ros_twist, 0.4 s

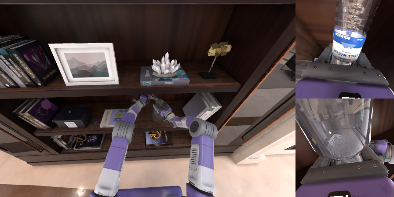R 714 -134 233, 88 47 0, -47 88 0, 85. L 779 -59 302, 82 -58 0, -6 -10 99, 66. Camera 55 -4 907, 74 -3 -67, -5 -100 0

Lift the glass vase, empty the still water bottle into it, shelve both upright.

right_twist: {linear: {x: 0.000, y: 0.000, z: 0.000}, angular: {x: 0.00, y: 0.00, z: 0.00}}
right_gripper: {position: 0.075}
left_twist: {linear: {x: -0.001, y: -0.005, z: 0.009}, angular: {x: 0.13, y: -0.10, z: 0.00}}
left_gripper: {position: 0.060}
